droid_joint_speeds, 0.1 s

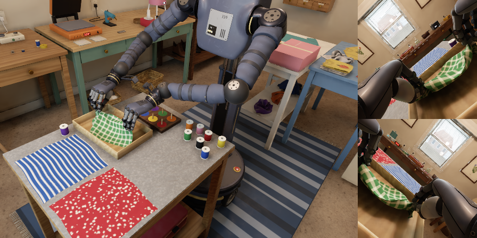R joints 25 42 -44 90 9 -22 41, 631 -218 856, 47 14 -87, 83 27 49, 0, tips 15 45 122, 21 57 125, 4 57 124, -12 53 121, -27 55 109. L joints 55 12 -94 82 -13 -65 94, 615 -44 856, 49 -4 -87, -87 11 -49, 0, tips 16 -34 124, 24 -48 125, 5 -48 126, -13 -47 122, -28 -48 110. Torso joints 744. Base. Camera 1101 669 1525, -61 -53 -59, -69 72 7

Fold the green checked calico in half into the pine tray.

[-0.21, 0.01, 0.13, 0.06, -0.14, 0.09, 0.06, 1.00, 0.000, 0.000, 0.000, 0.000, 0.000, 0.000, 0.000, 0.000, 0.000, 0.000, 0.000, 0.000, 0.000, 0.000, 0.000, -0.04, 0.00, -0.09, 0.05, -0.06, -0.08, 0.09, 1.00, 0.000, 0.000, 0.000, 0.000, 0.000, 0.000, 0.000, 0.000, 0.000, 0.000, 0.000, 0.000, 0.000, 0.000, 0.000, -0.006, 0.000, 0.000, 0.00]
